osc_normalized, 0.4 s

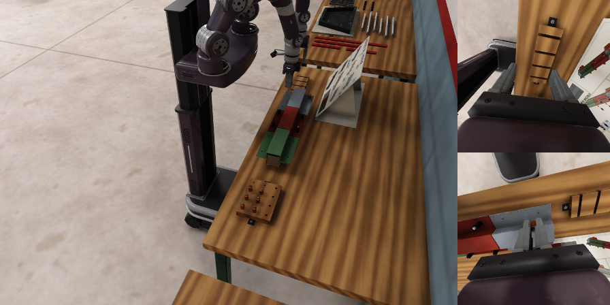R 309 110 1016, 0 -1 -100, 1 100 -1, 12. L 295 341 1033, 0 0 -100, 100 0 0, 68. Base. Camera 553 -1271 1855, -28 68 -68, 93 36 -2

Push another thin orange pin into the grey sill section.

[0.001, 0.043, -0.120, 0.000, 0.000, 0.000, 1.00, 0.000, -0.002, 0.001, 0.000, 0.000, 0.000, -0.44, 0.000, 0.000, 0.000]
